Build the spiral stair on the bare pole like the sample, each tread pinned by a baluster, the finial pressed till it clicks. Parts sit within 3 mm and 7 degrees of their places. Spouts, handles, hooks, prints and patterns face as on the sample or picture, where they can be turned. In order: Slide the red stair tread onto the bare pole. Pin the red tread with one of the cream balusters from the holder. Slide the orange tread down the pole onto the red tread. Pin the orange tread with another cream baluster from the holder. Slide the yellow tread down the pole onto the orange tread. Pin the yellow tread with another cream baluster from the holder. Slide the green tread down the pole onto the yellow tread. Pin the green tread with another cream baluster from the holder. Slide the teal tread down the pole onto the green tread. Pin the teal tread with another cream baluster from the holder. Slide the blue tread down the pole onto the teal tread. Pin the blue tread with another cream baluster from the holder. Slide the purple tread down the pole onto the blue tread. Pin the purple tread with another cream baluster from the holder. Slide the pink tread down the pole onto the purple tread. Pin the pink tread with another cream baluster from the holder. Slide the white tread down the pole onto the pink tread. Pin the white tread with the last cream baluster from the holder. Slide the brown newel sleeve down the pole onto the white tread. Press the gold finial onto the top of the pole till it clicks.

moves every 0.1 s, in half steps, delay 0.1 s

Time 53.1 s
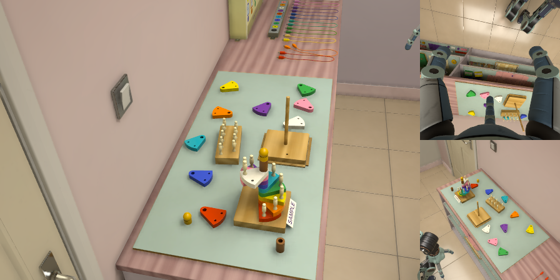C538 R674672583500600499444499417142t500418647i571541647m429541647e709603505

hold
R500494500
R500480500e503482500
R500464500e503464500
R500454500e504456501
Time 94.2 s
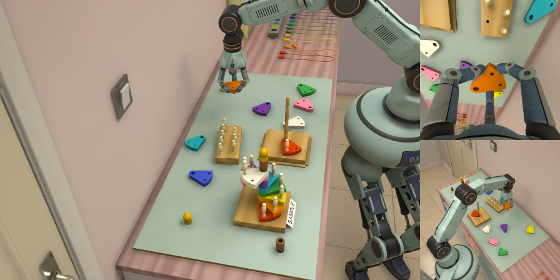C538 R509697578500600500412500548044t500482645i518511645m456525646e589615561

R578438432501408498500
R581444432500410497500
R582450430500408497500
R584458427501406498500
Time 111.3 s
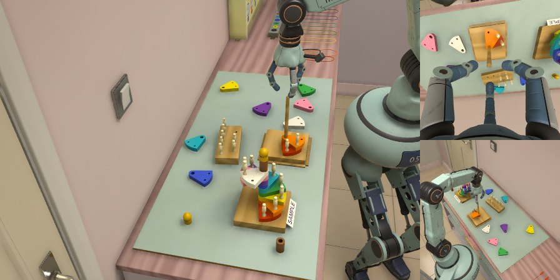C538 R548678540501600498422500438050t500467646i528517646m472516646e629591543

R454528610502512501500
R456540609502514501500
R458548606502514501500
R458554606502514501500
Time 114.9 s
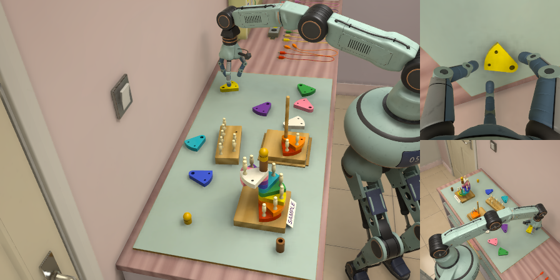C538 R506727649501600499405501468067t500468646i555532647m475514646e579655604

R500528500
R500524500
R500520500
R500514500
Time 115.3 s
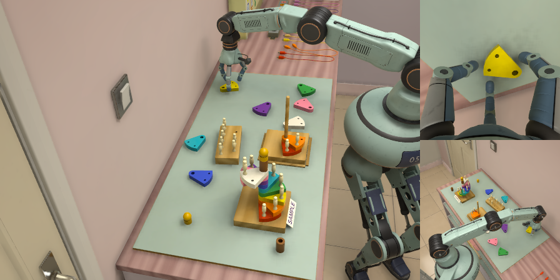C538 R506732649501600499405501469067t500468646i555532647m475514646e578657604

R500510500
hold
hold
hold
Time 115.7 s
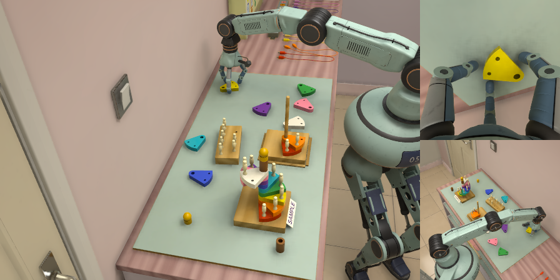C538 R506735649501600499405501469067t500468646i555532647m475514646e578658604

Rt500504500i495497500m503498500
hold
Rt500504500m503498500
Rt500504500i495497500m503498500
Rt500504500i495497500m503498500
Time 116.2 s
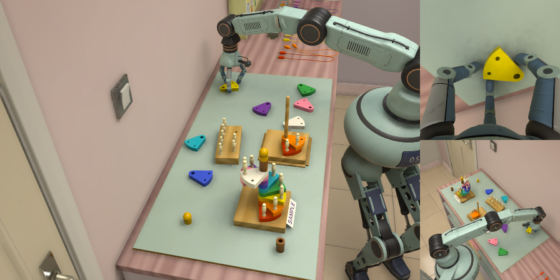C538 R506735649501600499405501469058t500472646i550529646m478513646e578658604

Rt500504500i495497500m504498500
Rt500504500i495497500
Rt500504500i495497500m504498500
Rt500502500i499500500m501500500
Rt500508497i487493499m511494495
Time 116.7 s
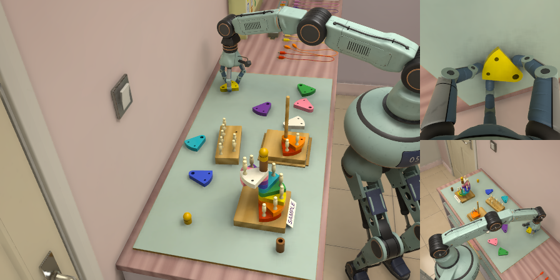C538 R506735649501600499405501469048t500477646i545526647m481511646e578658604

Rt500517491i474485494m522487486
Rt500524487i464479489m530483479
hold
Rt500522488i466479489
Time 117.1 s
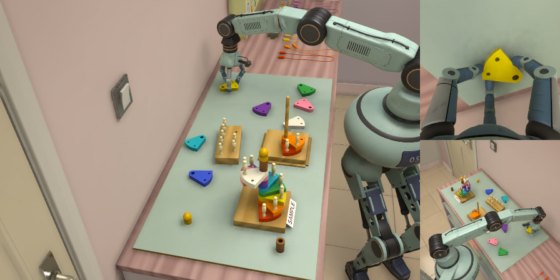C538 R506735649501600499405501469044t500480645i543526646m483509645e578658604

Rm528485481
Rm528486481
hold
R500492497
R502478494
R508460484
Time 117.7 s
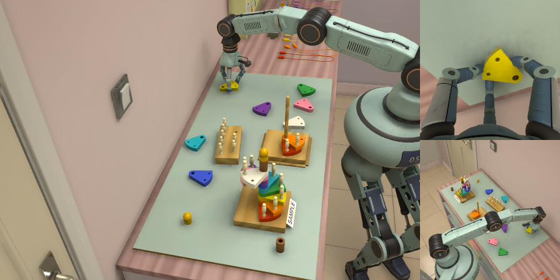C538 R506735649501600499405501469044t500480645i543526646m483509645e578657604

R518444466500502500500
R528430445500506500500
R536422426500508500500
R541424417499508502500i467478489m529486481
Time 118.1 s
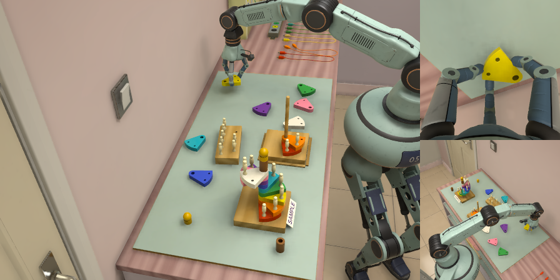C538 R510723641501600500404500471044t500480645i543526646m483509645e582640598

R543426411497510500500
R547430406497512497500
R548434402497512497500
R548440402498512499500
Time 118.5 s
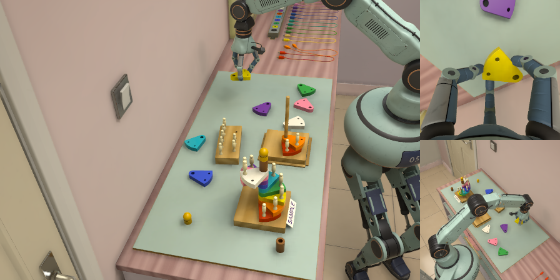C538 R520707622500600499402500478044t500480645i544525646m484509645e592617583

R549444401498512499500
R549446401498512499500
R549448398497510497500
R550452396497510497500
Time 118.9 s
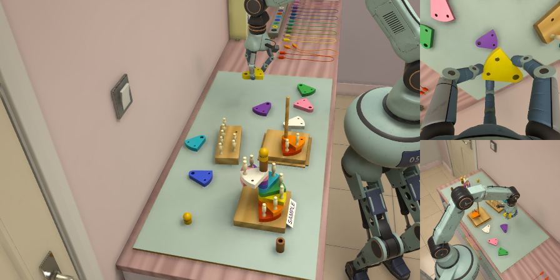C538 R530696604500600499401499486044t500480645i544525646m484509645e605602568

R550456396498512499500
R550458396498512499500
R550458393497512497500
R550462393497512497500
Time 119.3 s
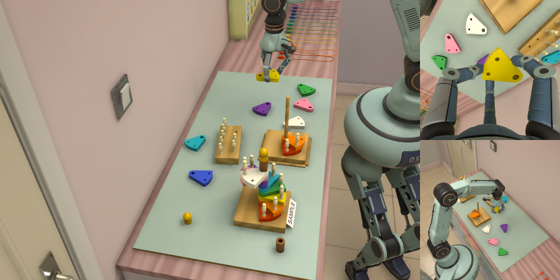C538 R543685578500600499400500496044t500480645i544525646m484509645e621593555

R552468392497512500500
R550474396497510500500
R547480404498508499500
R536492423498506499500
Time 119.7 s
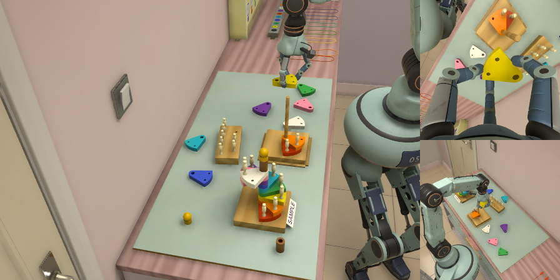C538 R554678556499600498400499504044t500480645i544525646m484509645e636589546

R524504447497504497500
R512508473
R503506490498502499500t500521489i465480489m528487482
hold
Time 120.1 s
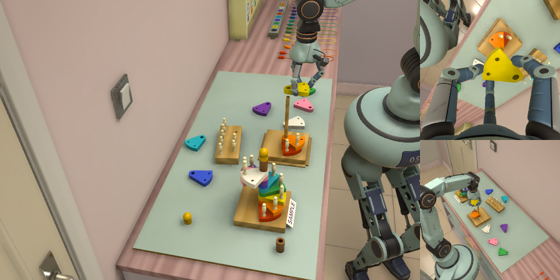C538 R560678544500600497400500507044t500480645i544525646m484509645e642588543

hold
R499498502
hold
hold
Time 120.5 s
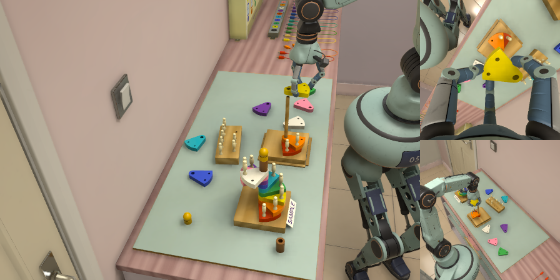C538 R561678543500600497400501508044t500480645i543525646m484509645e642588543

hold
hold
R500508500
R500518500500502500500
R500520500
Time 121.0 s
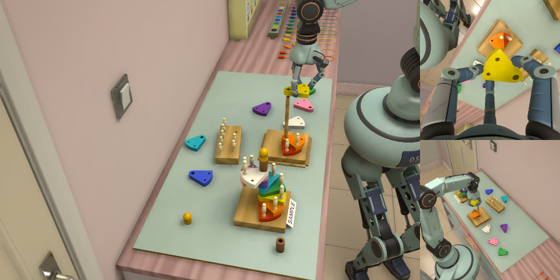C538 R561680543500600497400501508044t500480645i543525646m484509645e642588543

R500518500
R500516500
R500520500
R500530500
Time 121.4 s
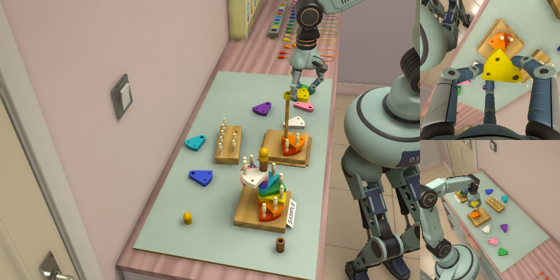C538 R561684543500600497400501509044t500480645i543525646m484509645e640588543

R499542502
R500560500
R500574500
R500580500
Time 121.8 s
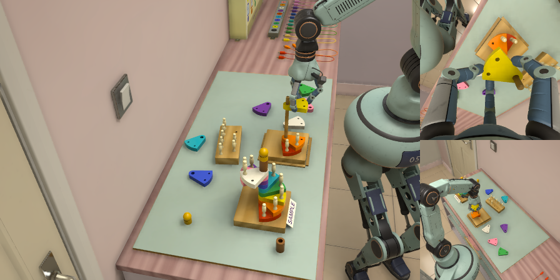C538 R561695543501600497400501509044t500480645i543525646m484509645e636589542

R500580500
R500576500i466479488m528488482
R500572500
R499560502
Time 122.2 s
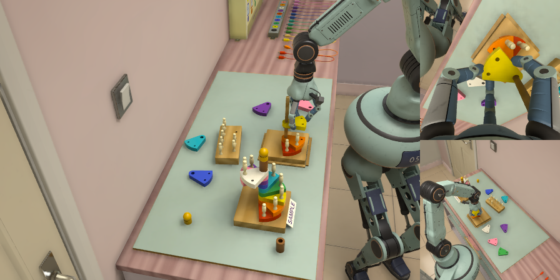C538 R561712544501600497400501509044t500480645i543525646m484509645e627592541

R499548502499498502500
R500532500
R500518500500498500500
hold
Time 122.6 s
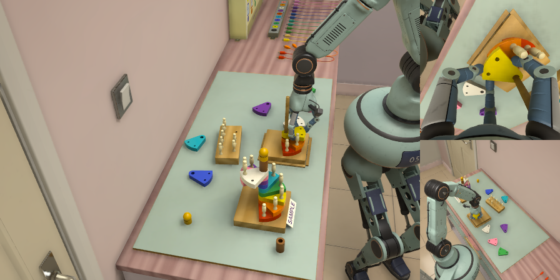C538 R561721544500600497400501508044t500480645i544525646m484509645e620595541

R500502500
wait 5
R498500499
hold
hold
Rt500502498i489493499m510496495
Rt500488500i513508500m493504499
Rt500488499i516509499
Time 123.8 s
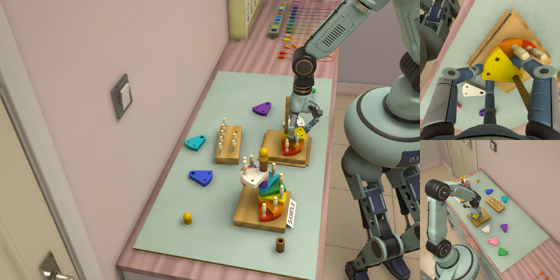C538 R560722544500600497400501508044t500479645i544525646m483509645e619596540

Rt500488499i515510498m494505498
Rt500498501i504503499m495504501
Rt500504501i495497500m498501502
Rt500506502i493496501m500500503
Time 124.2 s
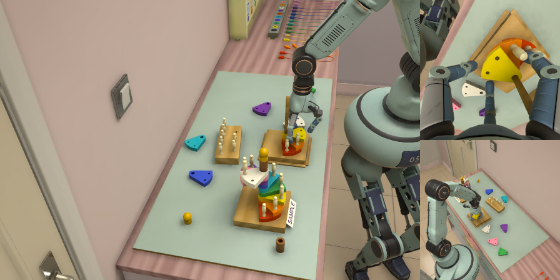C538 R560722544500600497400501508069t500466645i558534645m477513644e619596540

Ri494496501
hold
hold
hold
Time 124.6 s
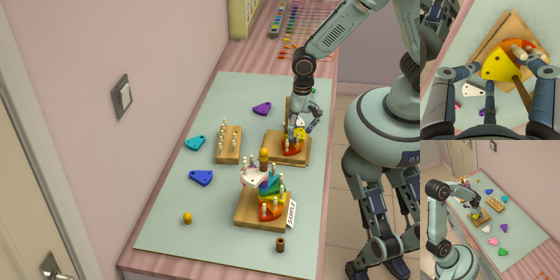C538 R560722544500600497400501508060t500472647i551529647m477513646e619596540

R500480500
R500458500
R502442501
R503438500
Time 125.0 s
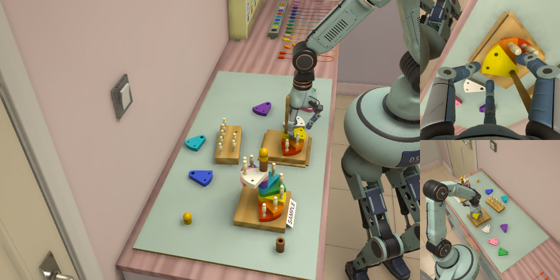C538 R560716544500600497400501507059t500472647i550529647m477513646e622594541

R500458500
hold
hold
hold
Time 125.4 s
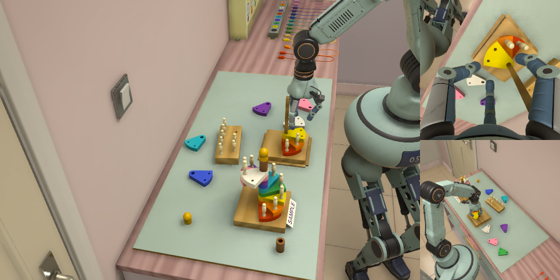C538 R560709544500600497400501507059t500472647i550529647m477513646e628592541

R507492485500504500500t500505500i495497500m503498500
R513484469502508501500i490494500
R516476443503512500500i490494500
R515472423501516498500i490494500
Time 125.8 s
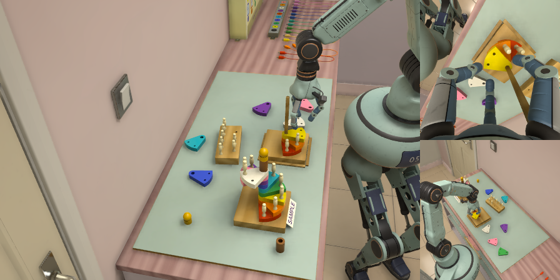C538 R562706539500600498401500512050t500476647i544525647m479512647e630591540

R498478409501516498500i490494500
R476492410501516498500i489494500
R447502429500518500500i489494500
R424506454500516500500i489494500
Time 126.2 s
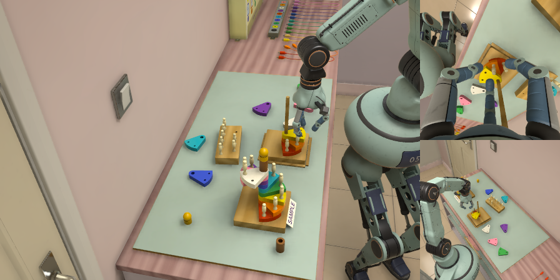C538 R560703520501600500403501524040t500477647i532518647m480511646e632592535

R405508488500512500500i489494500
R394512518500510500500t500504498i496498498m506497498
R389514545t500501500i496498500m501500500
R396514562t500503499i496498499m504498499
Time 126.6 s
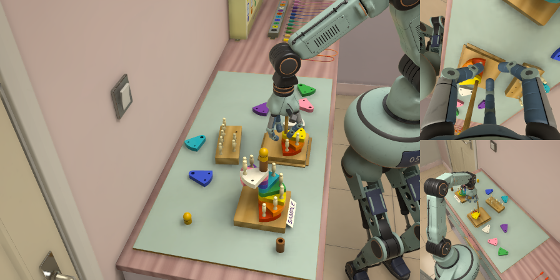C538 R539705519502600500406501533029t500479646i522513646m482510646e615600532

R400514570t500506498i491495497m507496497
R404518571t500498501i499499501m498501501
R412524565i501501501
R425526552
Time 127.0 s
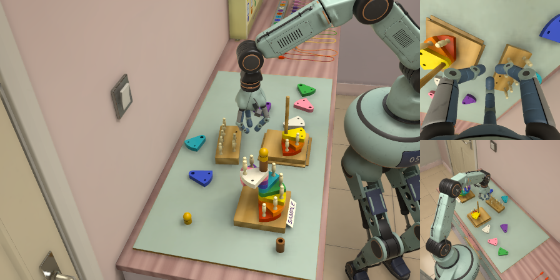C538 R519708532502600500406502533020t500482645i517510645m486508644e597611538

R445522537
R465518523
R484510510
hold
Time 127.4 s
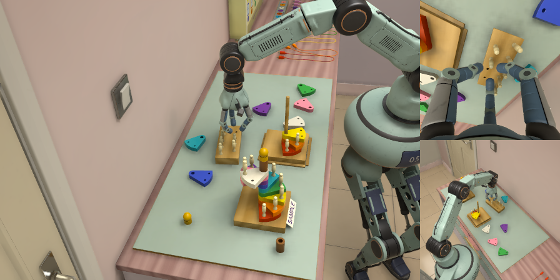C538 R506713541501600500406501533029t500477647i519512646m481511647e587620543

hold
hold
R498512499
R498526499
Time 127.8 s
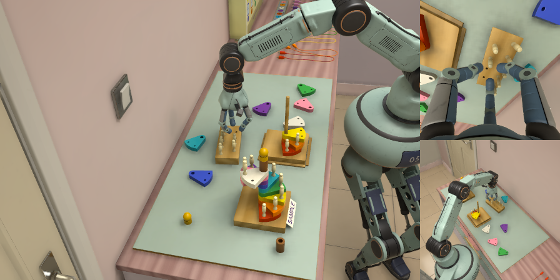C538 R506713541501600500405501533029t500477647i519512646m481511647e586620543

R500534500
R500536500
R500532500
R500526500
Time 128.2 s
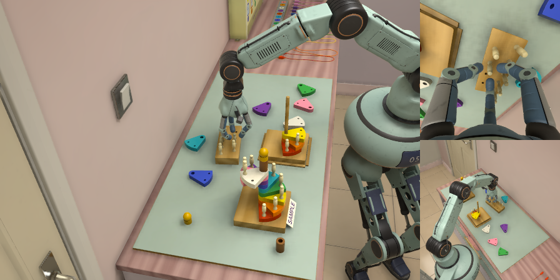C538 R505719541501600500406501533029t500477647i519512646m481511647e585623542

R500518500
R500510500
R500504500
hold
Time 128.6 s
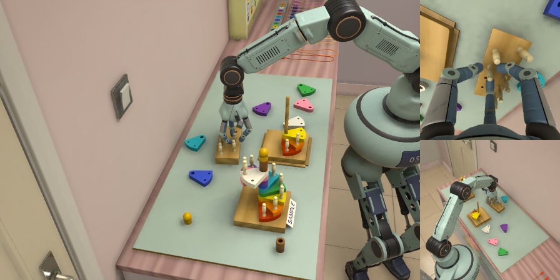C538 R506724541501600500406501533029t500477647i519512646m481511647e583624542

hold
Rt500506500i496497500m504497500
hold
Rt500506500m505497500
Rt500506500i496498500m505497500
Rt500506500i496498500m505498500
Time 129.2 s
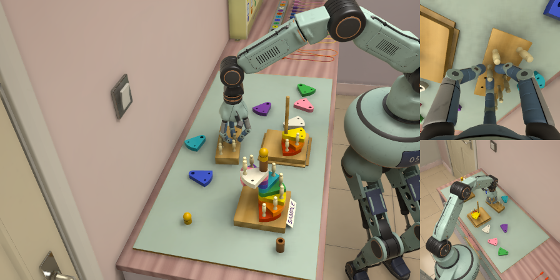C538 R505724541501600500406501533020t500483647i516509646m485509647e583624542

Rt500506500i496498500m505497500
Rt500506500i496497500m505497500
Rt500506500i496497500m505497500
Rt500504498i496497498m505497497
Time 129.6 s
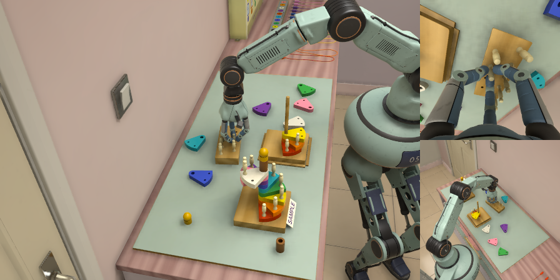C538 R505724541501600500406501533009t500490647i512507647m489506647e583624542

Rt500509494i488493493m512493492
Rt500514490i482490487m519489486
Rt500515491i481490487m519489486
Rt500514492i482490488
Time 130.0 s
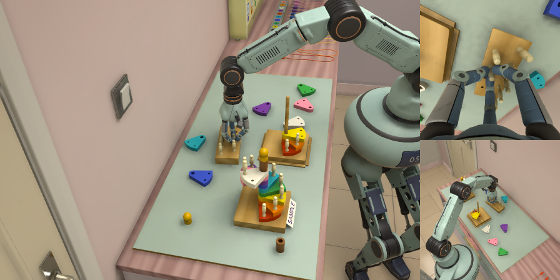C538 R505724541501600500406501533006t500491647i511506647m490506647e583624542

Rm519490487
hold
hold
R500484500
R500464500
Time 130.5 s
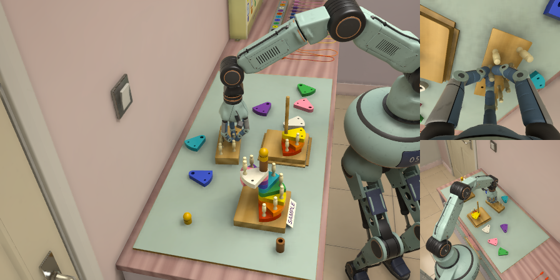C538 R506724541501600500406501533005t500491646i511506646m491505646e583624542

R504442498500502500500
R514426493500506500500
R535414480500516500500t500509495i487494493m513493492
R560414469500524500500
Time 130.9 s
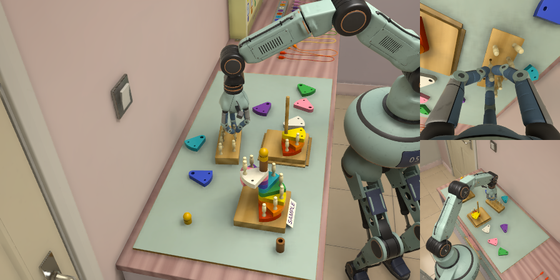C538 R507712540501600500406501535005t500491646i511506646m491505646e588619542

R579418459500530500500t500510495i486493492m514492491
R587426455500532500500t500512494i484492491m517491490
R597436456498534499500t500513493i483491489m518490488
R606448458500534497500t500514492i482491488m519490487
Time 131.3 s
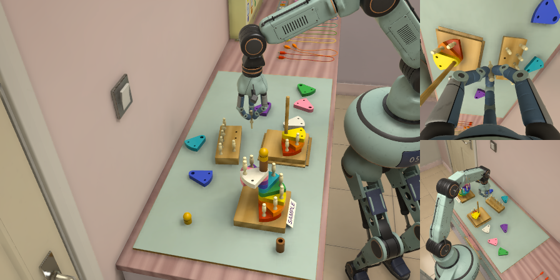C538 R522695532499600500415500553006t500491646i511506646m490505646e605605539

R611462468500528497500
R608480483500522497500
R599508507
R583534528
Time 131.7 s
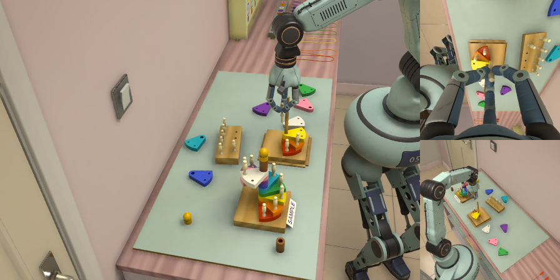C538 R546686526500600500429500570005t500492646i511506646m490505646e626593537

R559556539
R539570541
R522564529
R508544515500502500500
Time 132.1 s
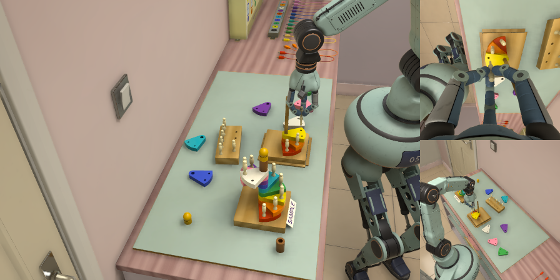C538 R560697533501600500430501571005t500492646i511506646m490505646e634591539

R502522507t500511494i485492491m517492490
R500506503t500509496i487494493m514494492
hold
Rt500509495
